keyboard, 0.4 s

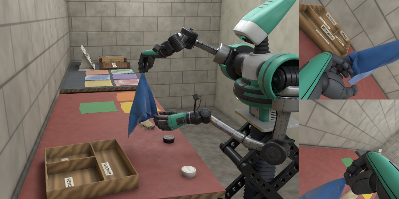R -27 257 1352, -29 93 24, -71 -38 60, 0, tips 15 50 120, 20 58 126, 4 54 123, -13 51 121, -28 53 109. L 45 468 1346, -72 6 69, 68 -19 71, 25, tips 15 -27 125, 21 -67 125, 4 -67 125, -12 -68 122, -28 -70 109. Base. Camera 641, 0 28 96, 100 0 0

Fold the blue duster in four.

L> a7 f2 w5 x1 thumb 0 -1 0 middle 0 1 0 ring 0 1 0 little 0 1 0
